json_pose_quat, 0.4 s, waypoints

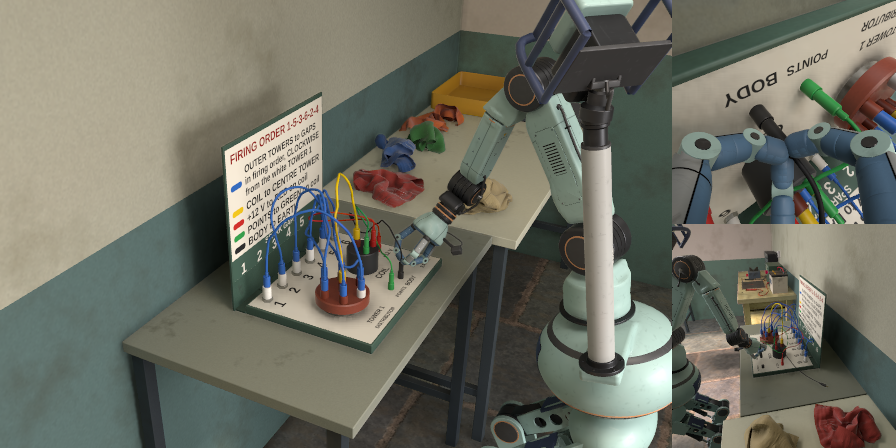R 412 22 71, 44 52 -73, 46 57 68, 1, tips 0 -5 131, 9 4 134, -9 4 134. Base. Camera -216 1557 1048, 42 -78 -47, -88 -47 0
{"arm": {"position": [0.412, 0.022, 0.071], "rotation": [0.130, 0.314, 0.876, 0.343], "gripper": 0.001, "thumb": [0.000, -0.005, 0.131], "index": [0.009, 0.004, 0.134], "middle": [-0.009, 0.004, 0.134]}, "base": [0.000, 0.000, 0.000]}

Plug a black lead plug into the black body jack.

{"arm": {"position": [0.411, 0.023, 0.071], "rotation": [0.129, 0.314, 0.876, 0.343], "gripper": 0.016, "thumb": [0.000, -0.016, 0.133], "index": [0.015, 0.008, 0.132], "middle": [-0.014, 0.008, 0.133]}}
